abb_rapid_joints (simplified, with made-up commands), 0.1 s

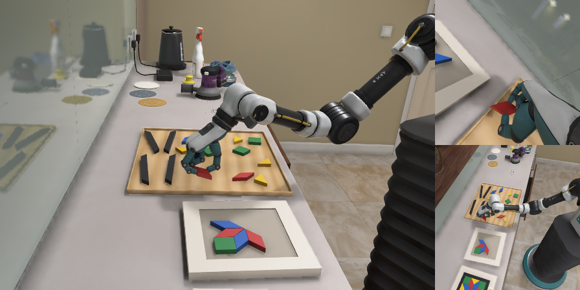R joints 32 18 77 12 -72 8, 597 -388 52, 1 0 -100, 98 -21 1, 15, tips 17 26 107, 17 67 108, 6 45 63, -10 42 56, -22 42 51. Torso joints 447. Base. Camera 1147 436 548, -54 -75 -38, -82 57 6
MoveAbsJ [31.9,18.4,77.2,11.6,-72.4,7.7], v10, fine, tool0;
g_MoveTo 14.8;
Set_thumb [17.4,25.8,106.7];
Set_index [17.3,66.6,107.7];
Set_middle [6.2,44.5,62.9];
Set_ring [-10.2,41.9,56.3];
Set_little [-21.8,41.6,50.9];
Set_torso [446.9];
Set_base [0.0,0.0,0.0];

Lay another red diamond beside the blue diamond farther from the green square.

MoveAbsJ [32.4,9.3,78.8,-0.9,-74.8,14.6], v500, fine, tool0;
g_MoveTo 0.0;
Set_thumb [17.3,29.5,105.1];
Set_index [18.6,60.8,105.7];
Set_middle [6.2,44.8,62.8];
Set_ring [-10.6,42.2,56.1];
Set_little [-21.5,41.8,50.6];
Set_base [0.1,0.3,0.0];
